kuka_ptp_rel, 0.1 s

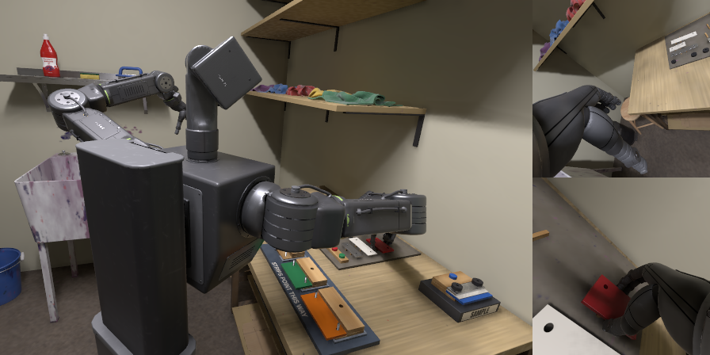R joints 84 33 -106 69 51 -63 88, 672 -259 26, 2 -1 -100, 82 -57 2, 46, tips 13 8 105, 20 67 105, 6 67 105, -8 34 52, -17 33 47. L joints 39 119 -17 110 115 -69 10, 378 449 372, 0 0 -100, -100 0 0, 81, tips 13 10 103, 18 -89 104, 3 -90 105, -11 -90 102, -24 -88 86. Torso joints 671. Base. Camera -336 -435 559, 78 55 -31, 59 -81 6

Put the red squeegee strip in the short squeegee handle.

R: PTP_REL {A1 0.53, A2 0.26, A3 0.22, A4 0.47, A5 0.30, A6 -0.53, A7 -0.33}
R: GRIP(31.3)
R: SET_little({little_x -0.2, little_y -0.1, little_z -0.9})
